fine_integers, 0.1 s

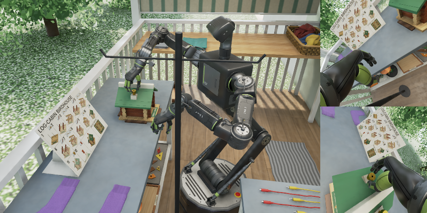R 486 -225 208, -1 0 -100, 98 19 -1, 31, tips 15 24 124, 24 69 125, 6 70 126, -10 40 66, -21 39 59. L 463 132 131, 3 3 -100, -84 54 -1, 37, tips 15 -21 124, 24 -73 125, 7 -73 125, -10 -40 66, -21 -39 60. Base. Camera 881 1113 942, -33 -78 -53, -92 40 -3
48556,-22518,20792,-19922,-24108,90,3125,1526,2359,12410,2363,6948,12489,584,7020,12566,-979,4025,6588,-2139,3936,5943,46251,13176,13128,-14817,27290,180,3714,1542,-2105,12386,2381,-7313,12516,653,-7326,12496,-1018,-4035,6620,-2116,-3885,5955,0,0,0

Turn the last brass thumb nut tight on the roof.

48715,-22635,20876,-15411,-27165,-48,3146,1510,2337,12366,2362,6954,12487,573,7028,12483,-985,4026,6602,-2132,3952,5944,46256,13197,13105,-14816,27288,192,3706,1543,-2114,12387,2378,-7328,12511,656,-7328,12492,-1029,-4044,6543,-2078,-3878,5961,-1,7,1
